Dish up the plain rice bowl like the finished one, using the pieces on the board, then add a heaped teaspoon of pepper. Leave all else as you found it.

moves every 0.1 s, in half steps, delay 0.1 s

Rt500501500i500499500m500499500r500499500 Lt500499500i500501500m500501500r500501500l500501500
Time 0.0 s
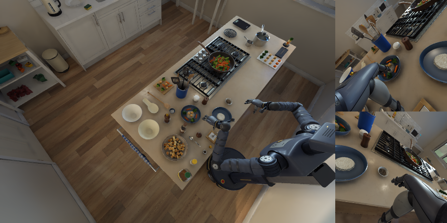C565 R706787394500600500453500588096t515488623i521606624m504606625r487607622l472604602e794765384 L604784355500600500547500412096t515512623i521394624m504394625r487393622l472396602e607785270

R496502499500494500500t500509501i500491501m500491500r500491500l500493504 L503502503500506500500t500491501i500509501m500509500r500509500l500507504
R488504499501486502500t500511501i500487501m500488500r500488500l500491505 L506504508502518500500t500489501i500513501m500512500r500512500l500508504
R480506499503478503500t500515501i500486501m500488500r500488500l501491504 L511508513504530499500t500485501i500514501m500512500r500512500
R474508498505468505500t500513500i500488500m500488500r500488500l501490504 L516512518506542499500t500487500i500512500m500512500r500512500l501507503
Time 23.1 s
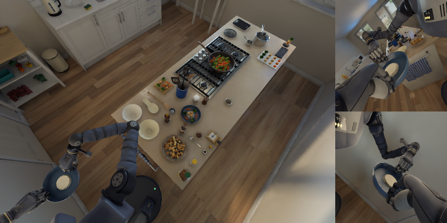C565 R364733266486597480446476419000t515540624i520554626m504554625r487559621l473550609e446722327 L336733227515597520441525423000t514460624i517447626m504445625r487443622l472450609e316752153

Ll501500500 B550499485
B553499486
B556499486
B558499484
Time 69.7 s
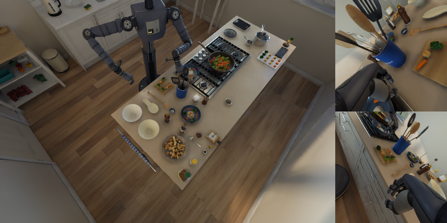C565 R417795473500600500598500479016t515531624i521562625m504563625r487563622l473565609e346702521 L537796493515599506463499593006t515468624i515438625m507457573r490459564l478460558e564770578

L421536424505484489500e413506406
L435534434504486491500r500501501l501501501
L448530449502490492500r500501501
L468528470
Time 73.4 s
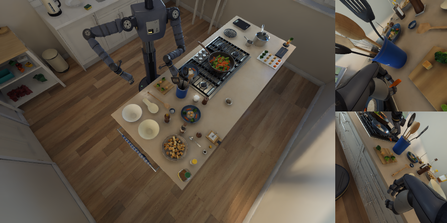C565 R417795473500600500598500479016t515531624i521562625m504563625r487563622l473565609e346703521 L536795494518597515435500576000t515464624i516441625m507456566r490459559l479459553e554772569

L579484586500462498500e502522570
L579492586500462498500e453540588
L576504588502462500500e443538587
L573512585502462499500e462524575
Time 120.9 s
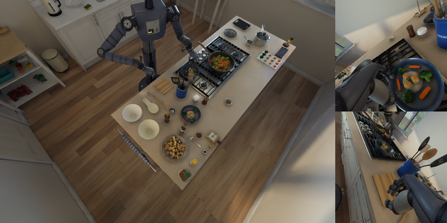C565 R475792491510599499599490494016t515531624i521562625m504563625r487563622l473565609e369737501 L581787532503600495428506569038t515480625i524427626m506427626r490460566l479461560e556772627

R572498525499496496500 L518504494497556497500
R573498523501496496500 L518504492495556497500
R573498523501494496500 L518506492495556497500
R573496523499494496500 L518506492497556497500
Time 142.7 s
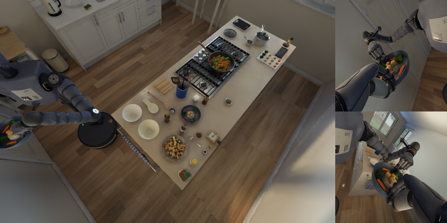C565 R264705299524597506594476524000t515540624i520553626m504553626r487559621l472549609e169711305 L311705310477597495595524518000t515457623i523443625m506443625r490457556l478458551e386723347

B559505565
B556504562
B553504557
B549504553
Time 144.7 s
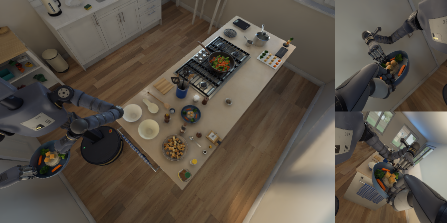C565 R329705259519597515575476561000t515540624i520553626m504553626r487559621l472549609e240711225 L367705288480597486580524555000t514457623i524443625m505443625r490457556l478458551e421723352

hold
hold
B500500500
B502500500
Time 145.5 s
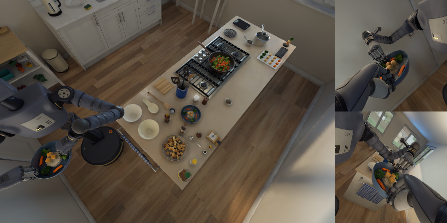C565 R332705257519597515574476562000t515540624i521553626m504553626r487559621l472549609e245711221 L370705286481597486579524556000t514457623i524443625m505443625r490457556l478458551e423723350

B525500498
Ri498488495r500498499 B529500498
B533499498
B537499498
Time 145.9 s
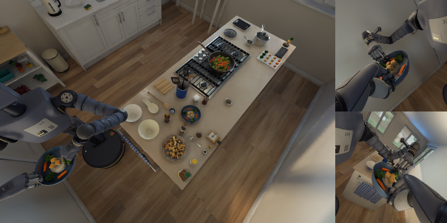C565 R343705246519597516574476563000t515539624i522553626m504553626r487559620l472549609e255711210 L380705276481597485578524557000t514457623i524443625m505443625r490457556l478458551e431723343

B541499501
B545499503
B549499504
B552499506
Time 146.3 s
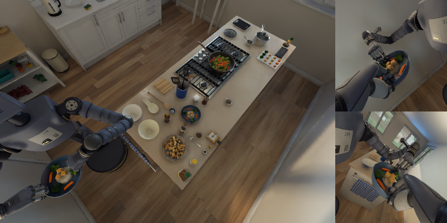C565 R355705233519597516573476564000t515539624i522553626m504553626r487559620l472549609e269711194 L392705263481597485577524558000t514457623i524443625m505443625r490457556l478458551e443723329

B555499508
B558499509
R500498500 B561499510
B563500511
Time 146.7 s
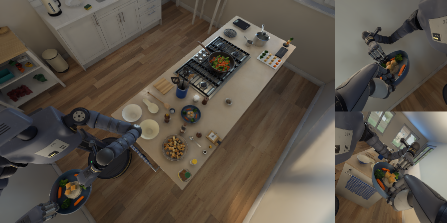C565 R376705212518597516571476566000t515539624i522553626m504553626r487559620l472549609e288711174 L412705243481597485576524560000t514457623i524443625m505444625r490457556l478458551e459723313

B565500513
B567500512
Lt502481491m500510495 B568500512
B569500513
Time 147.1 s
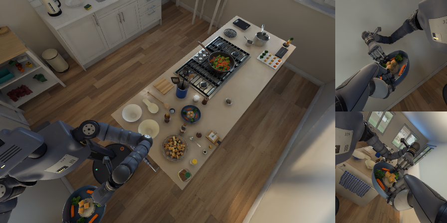C565 R396705194518597517569476568000t515539624i522553626m504553626r487559620l472549609e312711151 L432705226482597484574524563000t514457623i524443625m505444625r490457556l478458551e478723295

B570500513
B571500512
B571500513
B570500513
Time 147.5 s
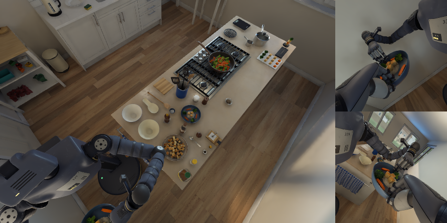C565 R421705173517597517566476571000t515539624i522553626m504553626r487559620l472549609e338711127 L455705207482597484572524565000t515457623i524443625m506444625r490457556l478458551e499723277

B570501513
B570501513
B568501511
L500498502 B567500509
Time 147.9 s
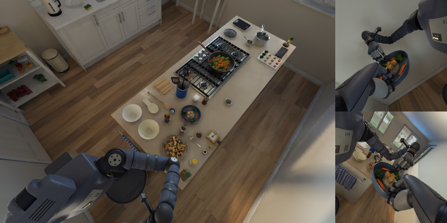C565 R446705154516597518564476573000t515539624i522553626m504553626r487559620l472549609e365711105 L479705189483597483569524568000t515457623i524443625m506444625r490457556l478458551e520723261

B565500510
Rt501521491i498487494r500499500 B563501511
B561501512
B558500509
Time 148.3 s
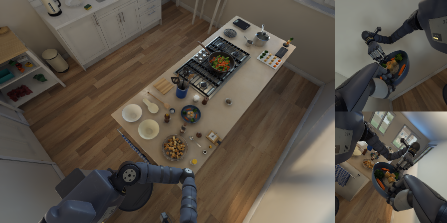C565 R470705136516597519561476575000t515539624i522553626m504553626r487559621l472549609e390711085 L501705172483597483567524570000t515457623i524443625m506444625r490457556l478458551e540723246

B555500508
B552500509
B549500509
B546500508
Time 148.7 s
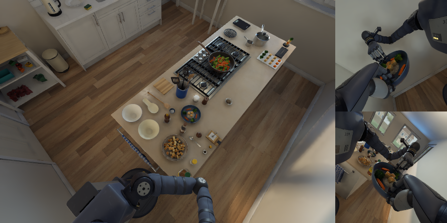C565 R489705122515597519560476576000t515539624i521553626m504553626r487559621l472549609e411711069 L520705159484597482565524572000t515457623i524443625m506444625r490457556l478458551e557723234

B542500508
B537500507
B533500506
B529500505
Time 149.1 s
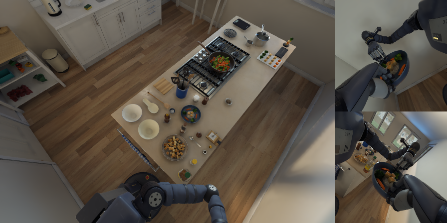C565 R504705113515597519558476578000t515539624i521553626m504553626r487559621l472549609e427711058 L534705150484597482564524573000t515457623i524443625m506444625r490457556l478458551e570723226

B525500504
B520500503
B516500502
B511500501
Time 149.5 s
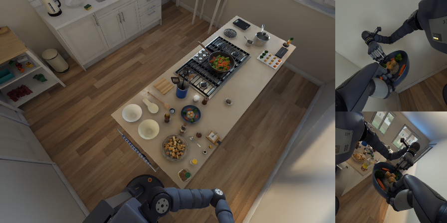C565 R512705108514597520557476578000t515539624i521553626m504553626r487559621l472549609e435711052 L542705146484597482563524574000t515457623i524443625m506444625r490457556l478458551e577723221

B506500501
B503500501
B504500504
B510500511
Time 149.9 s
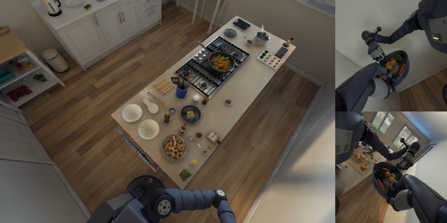C565 R514705107515597520556476579000t515539624i521553626m504553626r487559621l472549609e438711051 L543705146485597481562524574000t515457623i524443625m506444625r490457556l478458551e578723221

B517500520
Rt502521491i498486494r500497499 B523501529
B528501537
L508500502 B534501543
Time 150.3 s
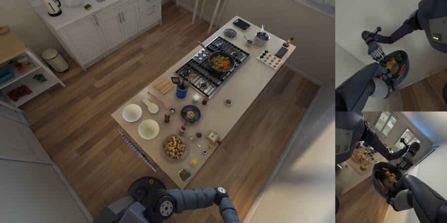C565 R528705107513597521550475583000t514539624i520553625m504553626r487559621l472549609e457711045 L554705147486597480556524579000t515457623i524443625m506444625r490457556l478458551e583723226

B539502548
B543502555
R501498502 L501498504 B548503560
Li497512495 B552503565
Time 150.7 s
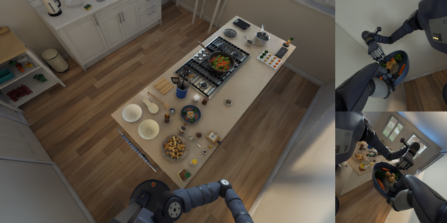C565 R555705111510597523536476590000t514540624i519553625m504553626r487559621l472549609e496711037 L574705155490597478543524587000t515457623i524443625m506444625r490457556l478458551e590723237

B556504569
B559504573
B561505576
B563505578
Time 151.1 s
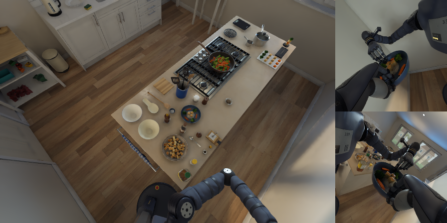C565 R597705125503597524512475596000t514540624i519553625m504553626r487559621l472549609e550711038 L604705172495597476519524595000t515457623i524443625m506444625r490457556l478458551e598723253

R499496506 B565505579
L499498506 B566505580
B566506582
B566506582
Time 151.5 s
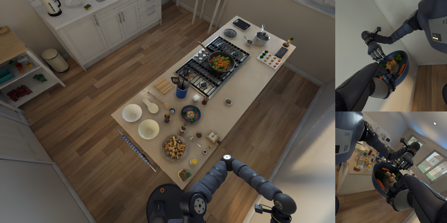C565 R629705145498597524490475596000t514539624i519553625m504553626r487559621l472549609e610711053 L626705193501597476498524597000t515457623i524443625m506444625r490457556l478458551e601723273

B566506579
B564505576
B562505575
B559505573
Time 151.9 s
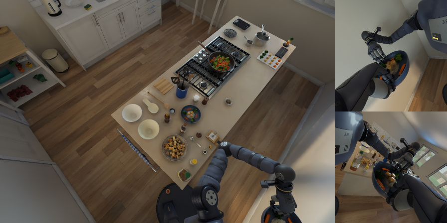C565 R659705176492597523467476591000t514539624i519553625m504553626r487559621l472549609e662711081 L644705222506597477474524594000t515457623i524443625m506444625r490457556l478458551e600723293

B556505569
B553504564
B550504559
R497498497 B545503554
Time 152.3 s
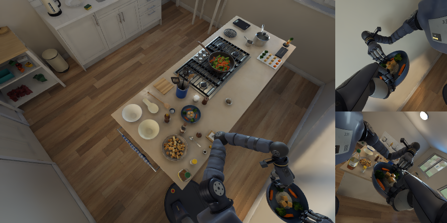C565 R677705207487597521449476582000t514539624i519553625m504553626r487559621l472549609e700711115 L652705248511597479455524586000t515457623i524443625m506444625r490457556l478458551e595723309

L497496497 B540503548
R495496495 B535502541
B530502534
B524502526
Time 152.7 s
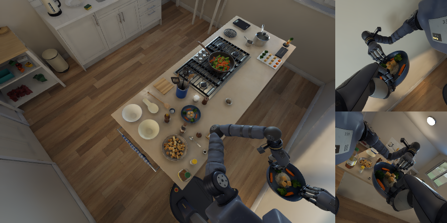C565 R685705230484597519438476574000t514539624i519553625m504553626r487559621l472549609e721711142 L655705267514597480443524579000t515457623i524443625m506444625r490457556l478458551e590723319

B518501519
R497496493 B512501511
L498496491 B507501506
hold
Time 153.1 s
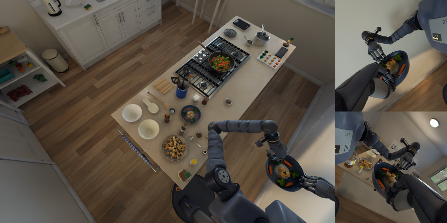C565 R688705237484597518434476572000t514539624i519553625m504553626r487559621l472549609e727711151 L657705274515597481440524576000t515457623i524443625m506444625r490457556l478458551e589723323

R497496493
hold
hold
hold
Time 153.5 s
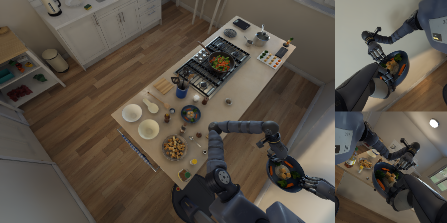C565 R687705236484597518435476572000t514539624i519553625m504553626r487559621l472549609e727711151 L656705273515597481440524576000t515457623i524443625m506444625r490457556l478458551e590723323

hold
hold
hold
hold
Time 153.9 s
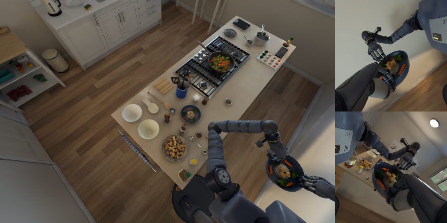C565 R688705237484597518434476571000t514539624i519553625m504553626r487559621l472549609e727711151 L656705273515597481440524576000t515457623i524443625m506444625r490457556l478458551e589723323

B501500500
B504500500
B510500500
B515500499
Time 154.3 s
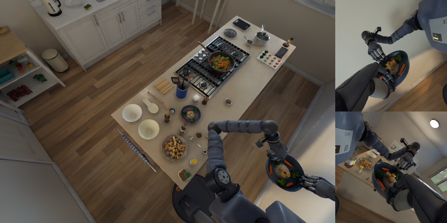C565 R688705238484597518434476571000t514539624i519553625m504553626r487559621l472549609e729711154 L656705274515597481439524576000t515457623i524443625m506444625r490457556l478458551e589723324

B520500497
B524500496
B529499495
B534499494
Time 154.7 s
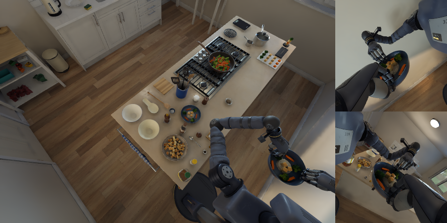C565 R696705247484597518433476570000t514539624i519553625m504553626r487559621l472549609e737711162 L664705282516597481439524575000t515457623i524443625m506444625r490457556l478458551e596723331

B538499496
Lm500511494 B542499498
B546499499
B550499500
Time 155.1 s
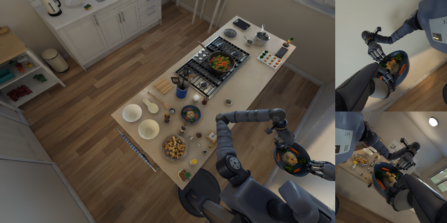C565 R709705259484597518433476570000t514539624i519553625m504553626r487559621l472549609e751711174 L677705295516597482438524575000t515457623i524444625m507444625r490457556l478458551e609723343

B554499502
B557499503
B560499504
B562499505
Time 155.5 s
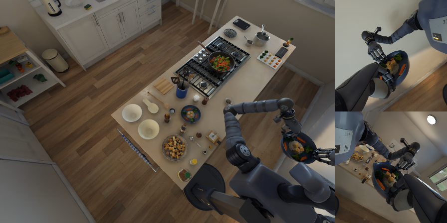C565 R727705276483597518432476569000t514539624i519553625m504553626r487559621l472549609e770711192 L695705312516597482438524574000t515457623i524444625m507444625r490457556l478458551e627723359

B564499506
B566499507
B568500508
B569500508
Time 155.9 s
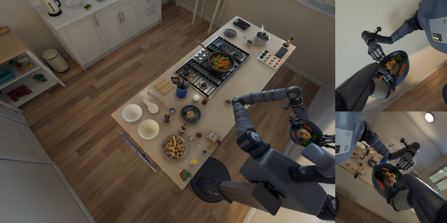C565 R748705297483597517431476568000t514539624i519553625m504553626r487559621l472549609e792711214 L715705332516597482437524573000t515457623i524444625m507444625r490457556l478458551e646723379

Rt501522491 B570500506
B571500506
B571500507
B570500506
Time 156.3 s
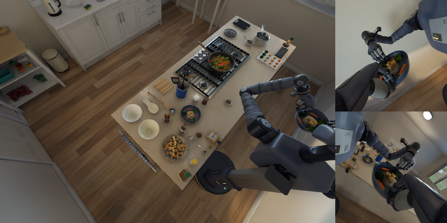C565 R770705321483597517430476567000t514539624i519553625m504553626r487559621l472549609e815711237 L736705355516597482435524572000t515457623i524444625m507444625r490457556l478458551e666723400

B569500506
B569500507
Rt502522490m500494497 B568500507
B566500506
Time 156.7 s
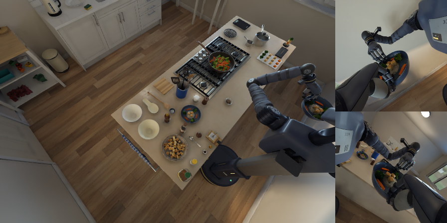C565 R791705344482597517429476566000t514539624i519553625m503553626r487559621l472549609e837711261 L756705377516597482434524571000t515457623i524444625m507444625r490457556l478458551e686723421

B563500506
B561500506
B559500505
B556500505
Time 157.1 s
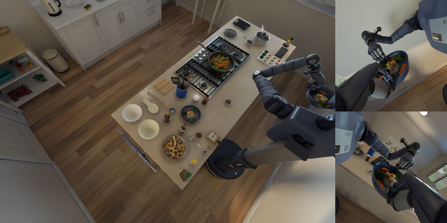C565 R811705367482597516428476565000t513539624i519553625m503554626r487559621l472549609e857711283 L776705400517597483433524570000t515457623i524444625m507444625r490457556l478458551e703723440

B553500505
B549500504
B545500504
B541500504
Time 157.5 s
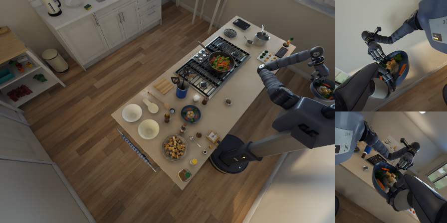C565 R824705382482597516427476564000t513539624i519553625m503554626r487559621l472549609e872711300 L789705414517597483432524569000t515457623i524444625m507444625r490457556l478458551e716723456

B537500503
B533500503
B528500503
B524500502
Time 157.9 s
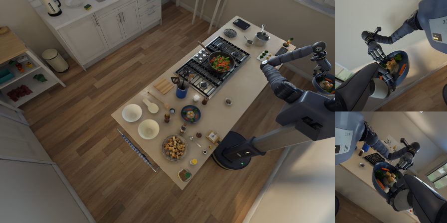C565 R833705393482597516426476563000t513539624i519553625m503554626r487559621l472549609e882711312 L798705425517597483431524569000t515457623i524444625m507444625r490457556l478458551e725723466

B519500501
B514500501
B508500500
hold
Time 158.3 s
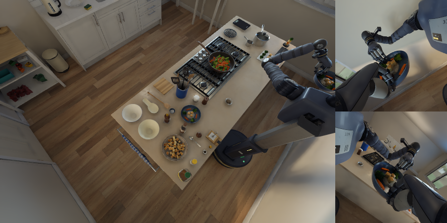C565 R837705398482597516426476563000t513539624i519553625m503554626r487559621l472549609e887711318 L802705431517597483431524568000t515457623i524444625m507444625r490457556l478458551e729723471

B500500503
B500500510
B500500520
B500500529
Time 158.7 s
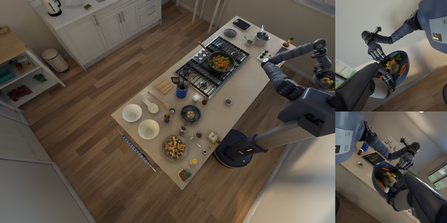C565 R835705401481597515424476560000t513539624i519553625m503554626r487559621l472549609e888711322 L798705432518597484428524565000t515457623i524444625m507444625r490457556l478458551e725723470

B500500537
R495498503 L495498503 B500500544
B500500551
B500500558
